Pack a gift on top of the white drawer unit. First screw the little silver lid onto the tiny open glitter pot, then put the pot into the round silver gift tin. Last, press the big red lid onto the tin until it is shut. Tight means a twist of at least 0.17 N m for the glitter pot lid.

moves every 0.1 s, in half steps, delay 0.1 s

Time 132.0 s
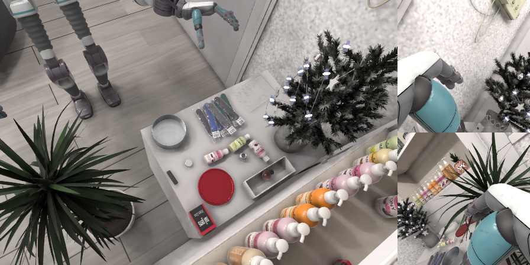C567 R378663342588526540544488411119t521486652i530630654m506630655e273685444 L540676422550527418416536461119t521513652i530370654m506370654e415686541

hold
Li499500500m500502500
Li497500500m500524498
Li494500500m500554482
Li493500499m502567454
Lm503549448
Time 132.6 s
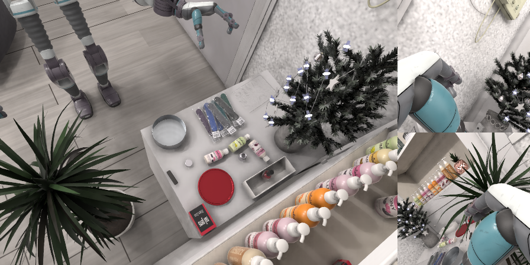C567 R378663342588526540544488411119t521486652i530630654m506630655e273685444 L540676422550527418416536460102t521514652i525371653m505411645e415686541

Lm502521463
Lm501505485
Lm500502492
Li499501500m500501494
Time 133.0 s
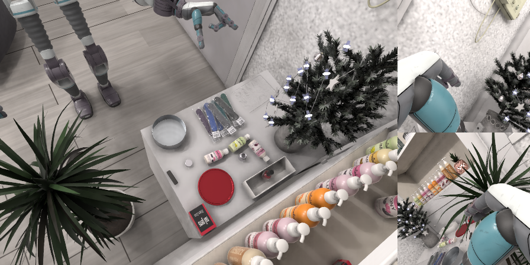C567 R378663342588525540544488411119t521486652i530630654m506630655e273685444 L540676422550527418416536460083t521514652i522375654m508445599e415686541

R498500504 L498500488503502500500t500497501i499504500
R499500511501500502500 L496498472508502501500t500493501i500507500
R498502520504500502500 L493496452514504504500t500490501i500507499
R494502525505502503500 L489496437519506505500t500489501i500507499e591488512
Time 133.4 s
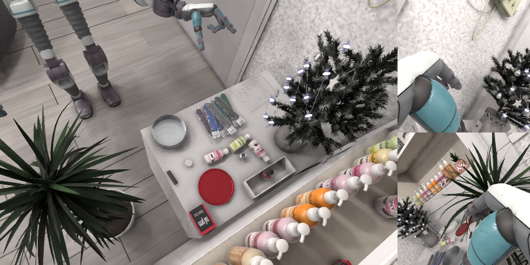C567 R378663343588526540544488411119t521486652i530630654m506630655e273684445 L540676419549529418415537462077t522511653i521381656m508446593e418686541

R492502532507502505500 L485494420523508507500t500490500i500507499e612486503
R493502539508500507500 L484494406529510508500t500490500i500508500
R495506542508500507500 L484494396533510510500t500489500i500510496
R500510541507502505500 L482496394536512510500t500490499i501511491e621492440
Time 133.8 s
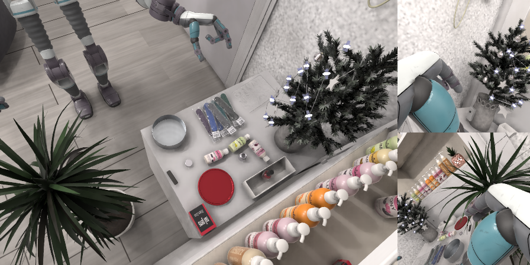C567 R377664350588527540543494410119t521486652i530630654m506630655e270682451 L537676404544544422412539472058t522497653i522391655m508446593e438684540

R508514539505502503500 L481494395533512510500t500490493i502510485e615492426
R517518535504502505500 L481494395533512510500t502490486i503509484e603492411
R524518530502502503500 L481494392534512511500t502490483i501503492e590494395
R527520524502502503500 L483492391534512511500t501495489i501503495e579490384
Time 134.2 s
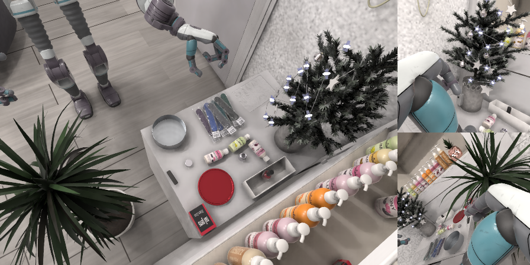C567 R379667359587529540542499409119t521486652i530630654m506630655e269680459 L532676379534567434408538491034t523481644i524407637m508446593e461684524

R532524521500502503500 L482496394534512511500t500495493i500502499e568490377
R532522518498502504500 L482494394534512511500t500498499m500500499e556486371
R532524518 L482496397534514511500t501492498i501506498m500500497e547482369
R532522515498502501500e510502513 L483492398533514512500t501499499i500500499m500499500e540476366
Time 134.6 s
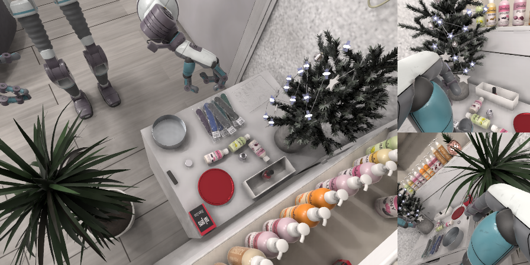C567 R385672363587530539540500409119t521486652i530630654m506630655e272681464 L528677360525582448405532505028t524476635i525409635m508446593e475682498

R534524517500504503500e490494503 L483496401533512512500t500499499i500502499m501500500e531472368
R532522518e486492501 L484494403533512512500t500502499i500497501m500500502e525466368
R531522519500502503500 L484496406533512512500i500498501m500500501e519460373
R532522518497502502500 L485498410533512512500
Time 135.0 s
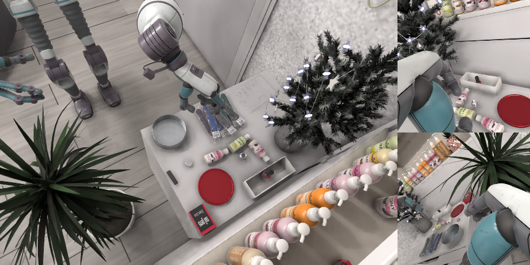C567 R393677367587532537539501408119t521486652i530630654m506630655e272680465 L524676338513595470404520521025t524474634i525410635m509446593e481676470

R531520516497502502500e510502510 L487496419529512510500
R527518514500502503500e488494494 L487496426526512510500
R520516512e483494491 L489498437522510508500
R517514509498502501500e497500500 L489496447518506506500
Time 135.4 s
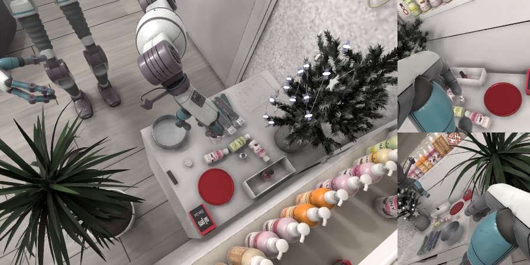C567 R399681370587534535537500407119t521486652i530630654m506630655e273680466 L521676322504599490406506532026t524474633i525409635m508446593e483666446

R515512509 L493500462512504506500
R512506506 L498498471508504504500
R507502505 L499498483506504501500
L497498492503502500500
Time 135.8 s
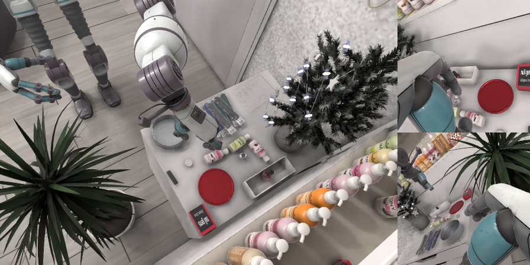C567 R402683372588534534537500407119t521486652i530630654m506630655e274681466 L519676314500600499407500536026t524474633i525409635m508446593e483660434

L499498498
L500500500
hold
hold
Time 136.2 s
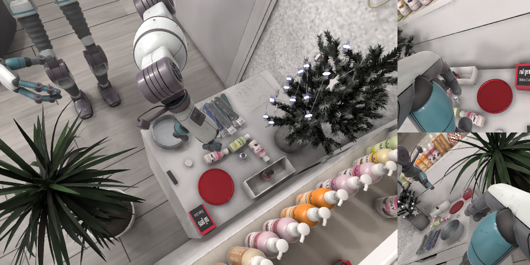C567 R402683372588534534537500407119t521486652i530630654m506630655e274681467 L519676314500600500407500536026t524474633i525409635m508446593e483659433

R500502500 L500502500
R498510501501500502500e488502494 L498512501e492516499
R498522501e472506484 L500528503e482536494
R498534501e465516479 L497542502501500502500e478556492
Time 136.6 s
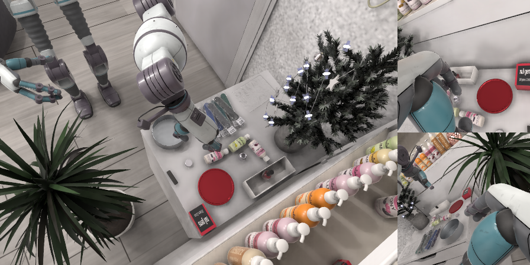C567 R401685372587534535537501407119t521486652i530630654m506630655e273681466 L519678314500600500407500536026t524474633i525409635m508446593e482660433

R498542501e467524478 L498546501e480564488
R498550501e469528476 L500552500e480568488
R500552500502502499500e470530475 L500552500e478566489
R502548499e475530479 L500546500e481562489
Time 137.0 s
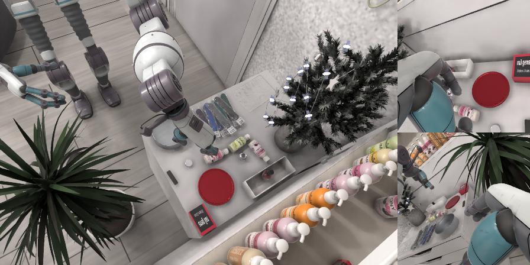C567 R401693372587535535537501407119t521486652i530630654m506630655e266685462 L519687315499600501407499536026t524474633i525409635m508446593e477673431

R500544500500500500500e482532484 L500544500e487556490
R500540500e486534486 L500542500e490552490
R502536499e486534486 L502536499e490550490
R502538499e486532486 L500536500e490550490
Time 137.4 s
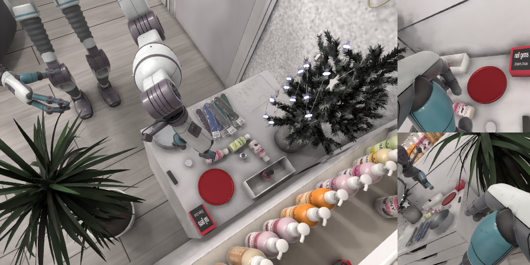C567 R401703372587534535536501407119t521486652i530630654m506630655e262691458 L519697315499600501407499536026t524474633i525409635m508446593e474686429

R500538500e487532487 L500536500e491548492
R500540500e487532487 L500542500e489550493
R502540499e487532487 L502542499e488548492
R502540499e489532486 L500540500e488546492
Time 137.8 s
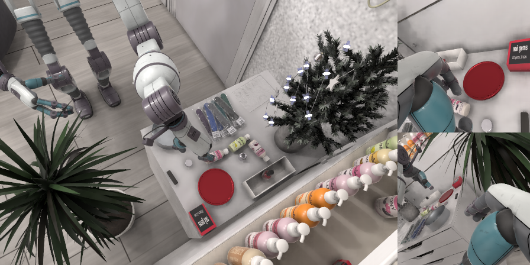C567 R401712372587534534536501407119t521486652i530630654m506630655e259698455 L519706314499600501407499536026t524474633i525409635m508446593e472696428

R499540498e487530487 L502536499e489546493
R499542498e486530486 L500540500e487548493
R500542500e488530484 L499540498e487548493
R502542499e488530484 L499540498e487548493
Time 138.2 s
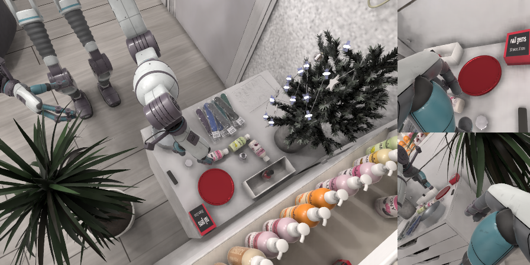C567 R401721372587534535536501407119t521486652i530630654m506630655e256705452 L519715314499600500407499536026t524474633i525409635m508446593e469706426

R502540499e488528484 L502540499e487546493
R500540500499500498500e486526483 L500540500e484546492
R500538500e486526483 L500536500e483546491
R499532498e486528483 L500530500e483546488
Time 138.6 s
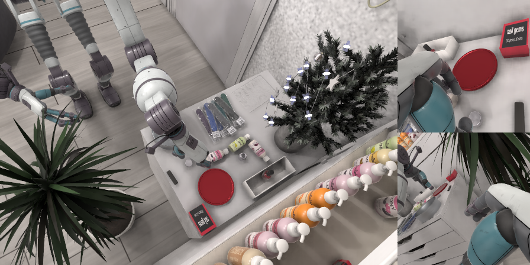C567 R402729372588534534536501407119t521486652i530630654m506630655e254711448 L519723314499600500407499536026t524474633i525409635m508446593e466716425

R500522497e489524483 L502520499499500498500e483538485
R502510499498500501500e489510483 Le483522488
hold
hold
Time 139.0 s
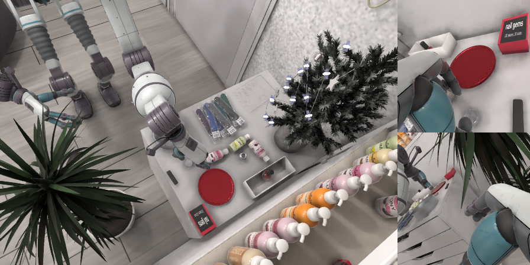C567 R402733372587534534536500407119t521486652i530630654m506630655e251715445 L519726314500600500407500536026t524474633i525409635m508446593e463723422

hold
hold
L500514503i500501500
L499524506e512506518
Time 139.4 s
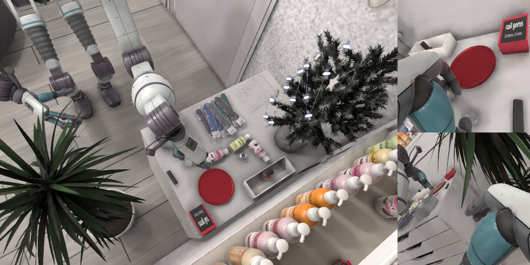C567 R402733372587534534536500407119t521486652i530630654m506630655e251715444 L519726314500600500407500536026t524474633i525409635m508446593e462723422

L498532507e528506529
L499532506e535502531
L500530503e528500526
L501520502e522500518
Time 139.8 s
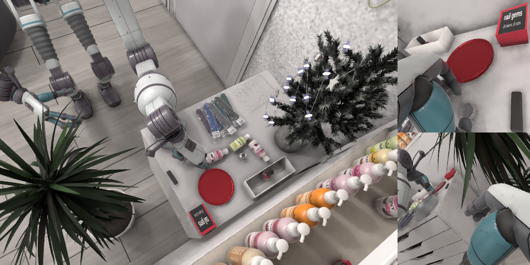C567 R402733372587534534536500407119t521486652i530630654m506630655e251715444 L519732315500600500407500536026t524474633i525410635m508446593e467724427

L498512501e513500510
hold
L500500500
hold
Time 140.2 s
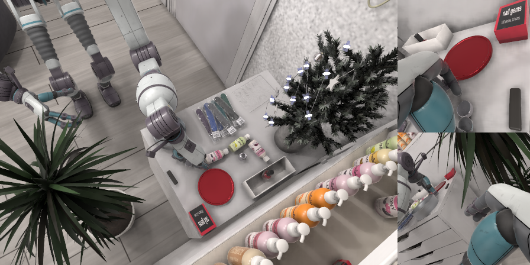C567 R402733372587534534536500407119t521486652i530630654m506630655e251715444 L519734315500600500407500536026t524474633i525410635m508446593e470724429

hold
L500504500e507498502
L500508500e516496508
L500510500e520496509
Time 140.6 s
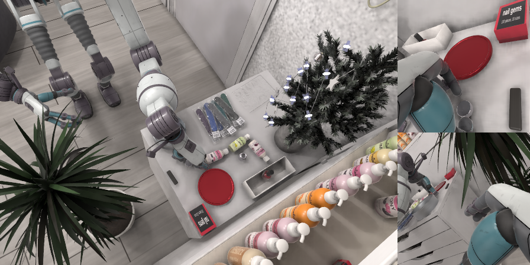C567 R402733372587534534536500407119t521486652i530630654m506630655e251715444 L519735315500600500407500536026t524474633i525410635m508446593e470724430

L500510500e520496509
L499510498e519494511
L500508500e520492509
L500508500e520494509
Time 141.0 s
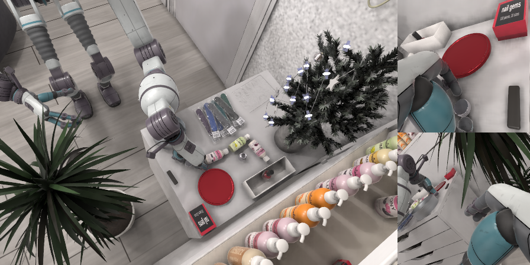C567 R402733372587534534536500407119t521486652i530630654m506630655e251715444 L519737315500600500407500536026t524474633i525410635m508446593e475723432

L501510502e517496509
L500500500e493502498
Li499499501
hold
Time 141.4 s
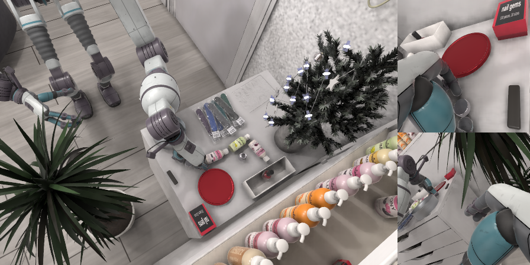C567 R402733372587534534536500407119t521486652i530630654m506630655e251715444 L519737315500600500407500536026t524474633i525410635m508446593e477722433

R500500500
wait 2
L501500502t500497500i500502500
L502500503t500498500i500501500m500500499
Lt500496499i500503499m500500497
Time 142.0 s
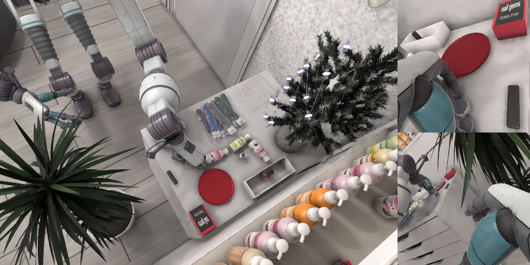C567 R402733372587534534536500407119t521486652i530630654m506630655e251715444 L519737315500600500407500536026t524474633i525410635m508446593e476723432

L501500502t500495499i501505499m500501496
Lt500495499i501505499m500500496
Lt500496499i500504499m500500496
Lt500502501i500500501m500500504
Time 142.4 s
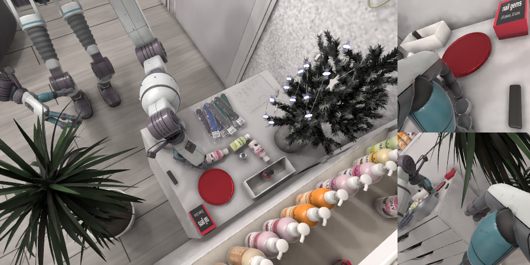C567 R402733372587534534536500407119t521486652i530630654m506630655e251715444 L519737316500600500407500536017t524469632i526415634m508446589e476723433

Lt500499501i500502501m500500505
Lt500498501i500503501
Lt500496500i501504500
Lt500496500i501504501
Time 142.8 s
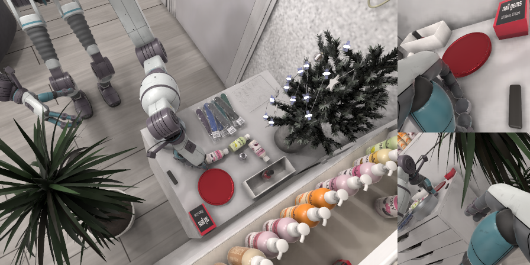C567 R402733372587534534536500407119t521486652i530630654m506630655e251715444 L519737316500600500407500536015t524467633i526418635m508446593e476723433

Lt500499500i500501500
L500502500t500500499i500501499m500500499
L500504500t500498498i500503498m500500497
L500504500t501496498i501505498m500501496
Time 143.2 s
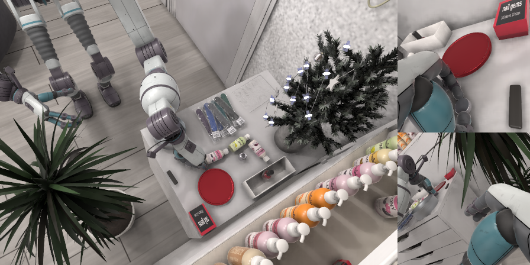C567 R402733372587534534536500407119t521486652i530630654m506630655e251715444 L519737316500600500407500536013t524466633i526419635m508446593e476723433

L500504500m500500496
L500504500t501495499i501505499m500500496
Lt500495499m500500496
Lm500500496
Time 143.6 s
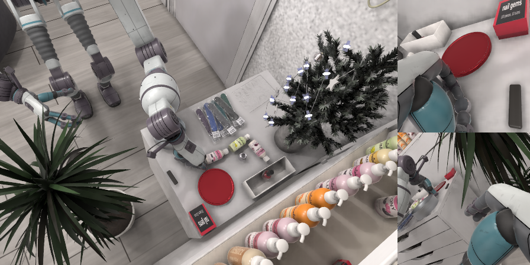C567 R402733372587534534536500407119t521486652i530630654m506630655e251715444 L519737316500600500407500536011t525465632i526421634m508446588e476723433

Lm500500496
hold
Lm500500496
hold
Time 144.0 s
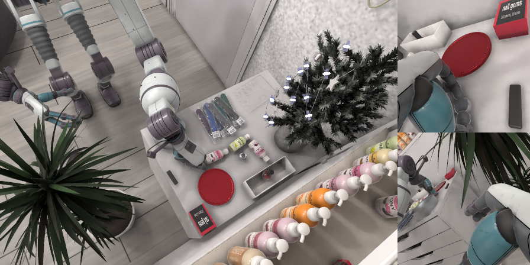C567 R402733372587534534536500407119t521486652i530630654m506630655e251715444 L519737316500600500407500536011t524465633i526421635m508446583e476723433

hold
L500484500500496500500m500499498
L500466500500492500500e520482489
L504446499500486500500e538468483
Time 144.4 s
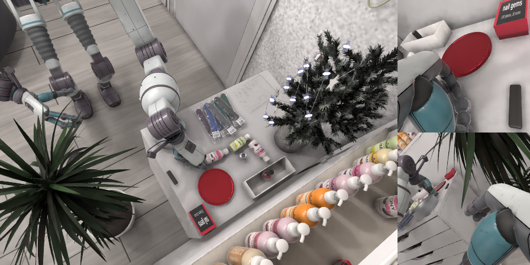C567 R402733372587534534536500407119t521486652i530630654m506630655e251715444 L519737316500600500406500535011t524465633i526421635m508446580e476723432

L515438503502482499500e531466475
L531446506500474500500e515472468
L549464510501466502500
L561482513501462502500
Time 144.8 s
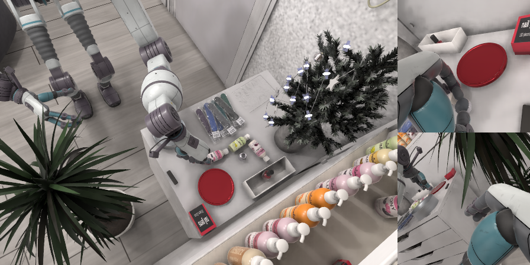C567 R402733372587534534536500407119t521486652i530630654m506630655e251715444 L523725316500600499403500522011t524465633i527421635m508445579e481717428

L565494515502462499500
L566498516502462499500
L568498515502462499500
L568498515502462499500
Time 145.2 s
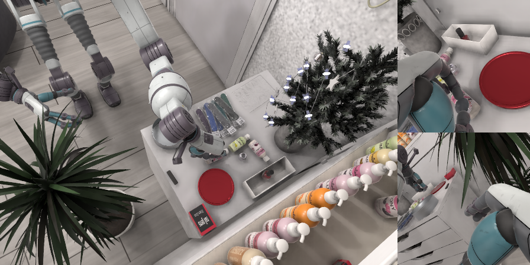C567 R402733372587534534536500407119t521486652i530630654m506630655e251715444 L536723319499600500400499495011t524465633i527421635m508445579e483712422

L568500515502462499500
L568500515502462499500e519464472
L565500515502464499500e520460474
L562500514500466497500t501494498i500505498m500499500
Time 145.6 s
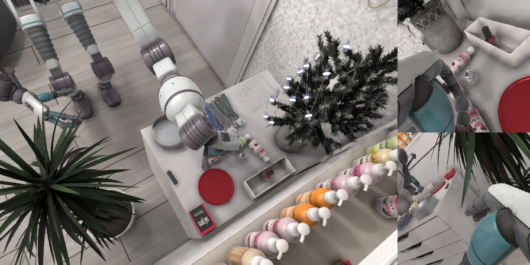C567 R402733372587534534536500407119t521486652i530630654m506630655e251715444 L550722323499600500405499467011t524465633i527421635m508445579e485705416

L558500512500470497500
L553504512502476499500
L550504511502482499500
L540502509499488498500
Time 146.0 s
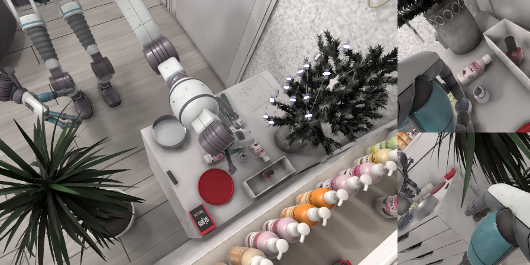C567 R402733372587534534536500407119t521486652i530630654m506630655e251715444 L561722325499600500414500449011t524464633i526421635m508444579e489697411

L531502506499492498500
hold
L506502501500498500500
hold
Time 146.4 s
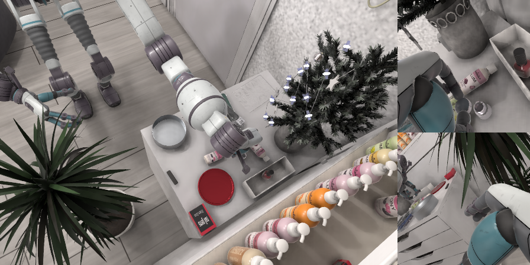C567 R402733372587534534536500407119t521486652i530630654m506630655e251715444 L569723327500600500419500442011t524464633i526421635m508444579e491693409

L500500500
L500500500500500497500
L502506496505500493500
L505514491507500489500t501495499
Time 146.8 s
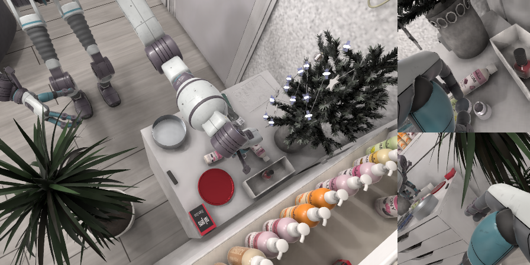C567 R402733372587534534536500407119t521486652i530630654m506630655e251715444 L569723327500600500419500441011t524464633i526421635m508444579e491693409

L508518484510500487500
L508520484510500487500t501496499
L506520488507500489500i500503499
L505522496504500492500t501497499
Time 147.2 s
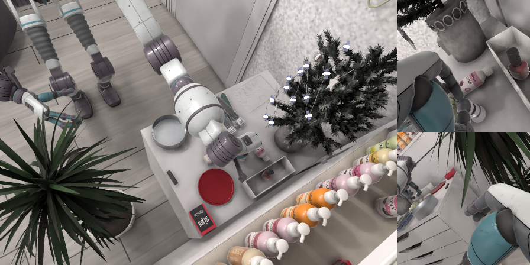C567 R402733372587535534536500407119t521486652i530630654m506630655e251715444 L571726325507600506419509442010t525463633i526422634m508444579e490691406

L503514500t500499499i500501500m500501502
L500506500m500501503
Lm500501503
Lt500497499i500502499m500500503
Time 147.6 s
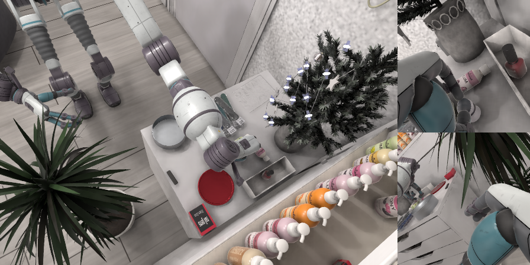C567 R402733372587535534536500407119t521486652i530630654m506630655e251715444 L572729324511599509420514442010t525464633i526422635m508444580e489691405

hold
L500502500
L500504500i500502500
L500500500
hold
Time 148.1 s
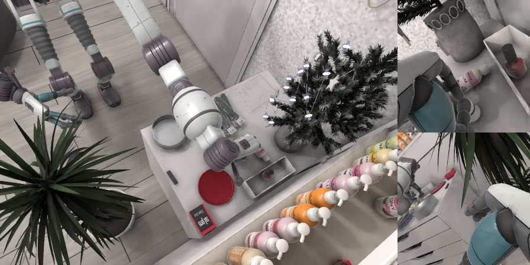C567 R402733372587534534536500407119t521486652i530630654m506630655e251715444 L572730324512599508420514442010t525464633i526422635m508445583e489691405

hold
hold
hold
hold
